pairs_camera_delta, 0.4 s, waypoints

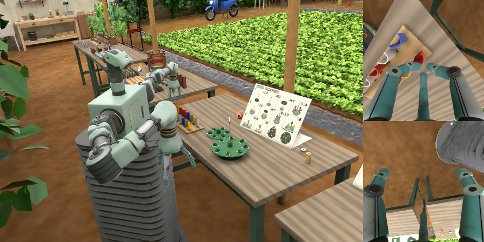R -32 185 1189, 10 90 42, 28 -43 86, 142, tips 0 -82 147, 71 41 147, -71 41 147. L -51 -172 2347, 6 90 43, -18 -41 89, 16, tips 0 15 146, 14 -8 146, -14 -8 147. Base. Camera 942, -9 -90 -42

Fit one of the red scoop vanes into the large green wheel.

R: position x=+0 y=+0 z=+0 rotation rx=+0.1 ry=+0.0 rz=+0.0 | L: position x=+2 y=+9 z=+3 rotation rx=-1.1 ry=-5.3 rz=-4.3 grip=+4 thumb thumb_x=+0 thumb_y=+3 thumb_z=+0 index index_x=+1 index_y=-1 index_z=+0 middle middle_x=-1 middle_y=-1 middle_z=+0 | base forward=+0 left=+0 turn_left=+0.0
